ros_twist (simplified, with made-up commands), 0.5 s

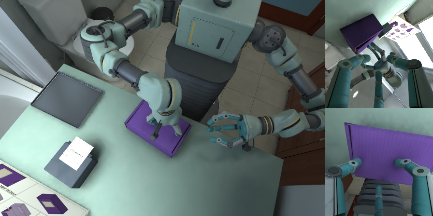R 472 -23 96, -9 9 -99, -56 -83 -3, 88, tips 0 -53 147, 43 25 147, -46 26 147. L 463 127 146, 42 -89 -19, 91 40 15, 44, tips 0 30 147, 27 -16 147, -26 -15 146. Base. Camera 702 17 745, -38 -11 -92, -37 93 4

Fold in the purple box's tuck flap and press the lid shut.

right_twist: {linear: {x: -0.003, y: 0.001, z: -0.009}, angular: {x: 0.00, y: -0.09, z: 0.00}}
right_gripper: {position: 0.093}
right_thumb: {thumb_x: 0.000, thumb_y: 0.000, thumb_z: 0.000}
right_index: {index_x: 0.008, index_y: 0.003, index_z: -0.001}
right_middle: {middle_x: 0.000, middle_y: 0.000, middle_z: 0.000}
left_twist: {linear: {x: 0.000, y: 0.000, z: 0.000}, angular: {x: 0.00, y: 0.00, z: 0.00}}
left_gripper: {position: 0.045}
left_thumb: {thumb_x: 0.000, thumb_y: 0.000, thumb_z: 0.000}
left_index: {index_x: 0.000, index_y: 0.000, index_z: 0.000}
left_middle: {middle_x: 0.000, middle_y: 0.000, middle_z: 0.000}
cmd_vel: {linear: {x: 0.000, y: 0.000}, angular: {z: 0.000}}
